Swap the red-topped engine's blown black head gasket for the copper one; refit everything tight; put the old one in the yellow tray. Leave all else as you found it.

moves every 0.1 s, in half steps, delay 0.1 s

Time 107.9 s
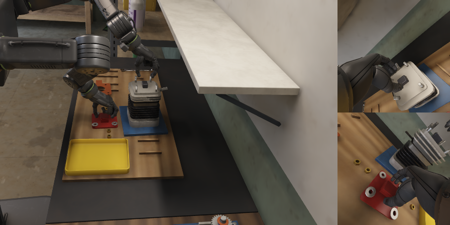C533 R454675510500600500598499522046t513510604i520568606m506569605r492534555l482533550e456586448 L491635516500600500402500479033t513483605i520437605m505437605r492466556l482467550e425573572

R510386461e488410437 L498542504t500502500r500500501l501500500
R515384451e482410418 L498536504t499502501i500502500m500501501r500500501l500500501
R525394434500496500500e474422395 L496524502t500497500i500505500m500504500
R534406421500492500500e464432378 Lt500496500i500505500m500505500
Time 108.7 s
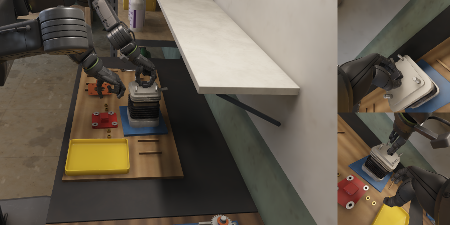C533 R464641486501600501596499528046t513510604i520568606m506569605r492534555l482533550e443563408 L491643517500600500402500478018t513477604i520446606m505446605r492466555l482467550e426577572

R553442397500490500500e429540368 Lt501490497i499506498m500505498r500500499l500500499
R551442395498490500500e425542386 Lt502478492i498511496m500509495r500500497l501500498
R551442397498490500500e427542406 Lt503470487i498515494m499513493
R551442397498490500500 L498496502l501500498
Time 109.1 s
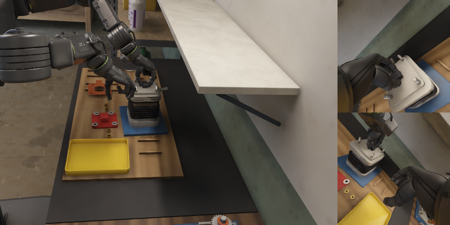C533 R476629465500600501594500535046t513510604i520568606m506569605r492534555l482533550e430571385 L491643517500600500402500478014t513475604i520448605m505447605r492466553l482467549e426577572

R548444400498490500500 L498482502i498515494m499514494r500500498l500500498
R546448408498490500500 L498464502t504472488r500500498
R533458431498492500500 L498448502r500500498l500500498
R519470456 L496440502500500498500e492468499
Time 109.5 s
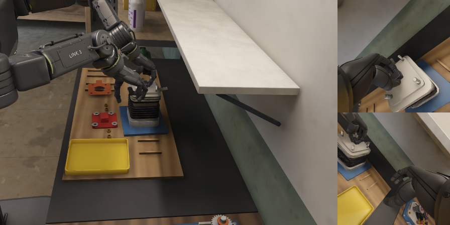C533 R484621449500600501592500540046t513510604i520568606m506569605r492534555l482533550e420577376 L491641517499600500402499478014t513475604i520448605m504448605r492466551l482467547e425575572

R506484479 L496432502r500500498l501499498e492466497
L496432502e492468497
L496436502e492474499
R496498502 L496442502m500514493r500499498l500500499e494478497
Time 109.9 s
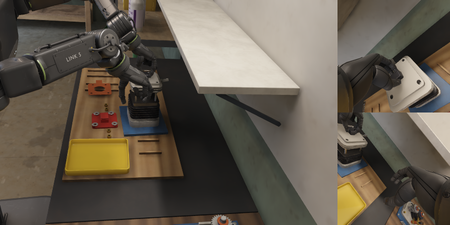C533 R486618445500600500591500541046t513510604i520568606m506569605r492534555l482533550e419577375 L491629517500600500402500478014t513475604i520448605m504448605r492466549l483466545e423569573

L496444502e494480497
L496448502e494480497
L496464502e496488498
Le500494496
